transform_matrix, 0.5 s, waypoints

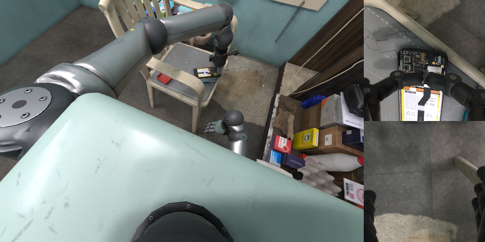R 369 -92 331, 0 0 -100, 0 100 0, 126, tips 0 -75 145, 23 74 147, 0 74 147, -23 74 147. L 701 66 457, 26 -7 -96, -85 -49 -19, 2, tips 0 11 129, 23 -82 143, 0 -9 131, -23 -82 143. Camera 104 23 1033, 33 15 -93, 42 -91 0
right matrix: -1.000 0.001 -0.002 0.369 0.001 1.000 -0.001 -0.092 0.002 -0.001 -1.000 0.331; gripper: 0.126; thumb: 0.000 -0.075 0.145; index: 0.023 0.074 0.147; middle: 0.000 0.074 0.147; ring: -0.023 0.074 0.147
left matrix: 0.461 -0.849 0.259 0.701 -0.868 -0.492 -0.066 0.066 0.183 -0.194 -0.964 0.457; gripper: 0.002; thumb: 0.000 0.011 0.129; index: 0.023 -0.082 0.143; middle: 0.000 -0.009 0.131; ring: -0.023 -0.082 0.143

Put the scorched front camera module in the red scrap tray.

right matrix: -1.000 0.001 -0.001 0.369 0.001 1.000 -0.001 -0.091 0.001 -0.001 -1.000 0.331
left matrix: -0.107 -0.982 0.158 0.626 -0.985 0.083 -0.152 0.214 0.136 -0.172 -0.976 0.477; gripper: 0.000; thumb: 0.000 0.008 0.127; middle: 0.000 -0.005 0.128
